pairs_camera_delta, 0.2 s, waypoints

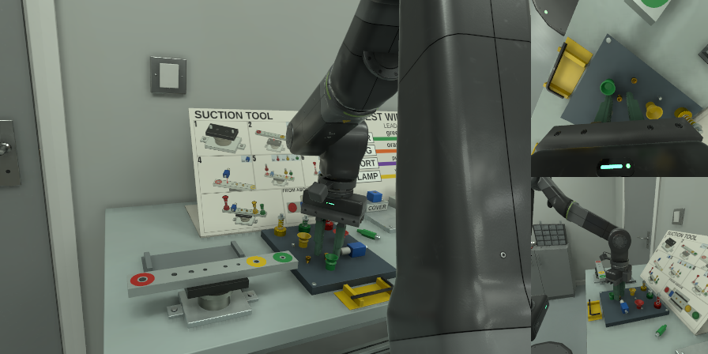R 121 144 689, -7 96 28, -89 -19 41, 25. Base. Camera 364, 7 -95 -29

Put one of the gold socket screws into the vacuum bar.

position x=-1 y=+0 z=+0 rotation rx=+0.1 ry=-0.1 rz=+0.0 grip=-25 | base forward=+0 left=+0 turn_left=+0.0
